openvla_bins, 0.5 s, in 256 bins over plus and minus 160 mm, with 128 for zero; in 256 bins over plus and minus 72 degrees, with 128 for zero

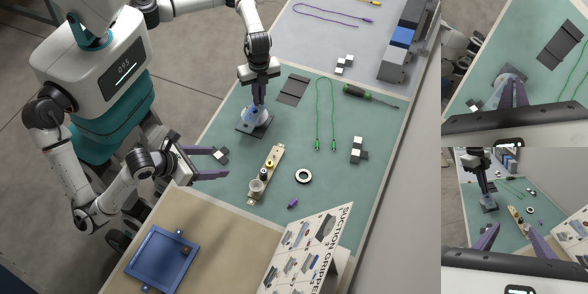R -14 42 1276, 70 1 71, 52 68 -52, 80. L 129 -155 1519, 7 58 81, 95 -28 12, 8. Base. Camera 1243, -6 -57 -82

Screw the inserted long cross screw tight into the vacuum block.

128 128 128 128 128 128 159 128 128 128 128 126 125 46 128 128 128
